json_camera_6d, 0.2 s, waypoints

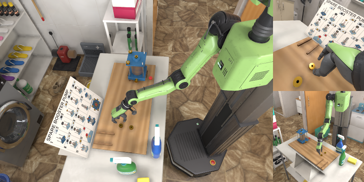R -106 192 1190, 10 66 75, -99 16 -1, 24, tips 15 20 124, 15 73 125, 7 44 74, -10 40 66. Base. Camera 1169, -7 -54 -84
{"arm": {"position": [-0.106, 0.192, 1.190], "rotation": [0.130, 0.736, -0.665, -0.987, 0.163, -0.013], "gripper": 0.024, "thumb": [0.015, 0.020, 0.124], "index": [0.015, 0.073, 0.125], "middle": [0.007, 0.044, 0.074], "ring": [-0.010, 0.040, 0.066]}, "base": [0.000, 0.000, 0.000]}

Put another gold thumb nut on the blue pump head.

{"arm": {"position": [-0.104, 0.202, 1.186], "rotation": [0.149, 0.731, -0.666, -0.985, 0.170, -0.032], "gripper": 0.024, "thumb": [0.015, 0.019, 0.125], "index": [0.015, 0.074, 0.125], "middle": [0.007, 0.044, 0.074], "ring": [-0.010, 0.040, 0.065]}, "base": [0.000, 0.000, 0.000]}
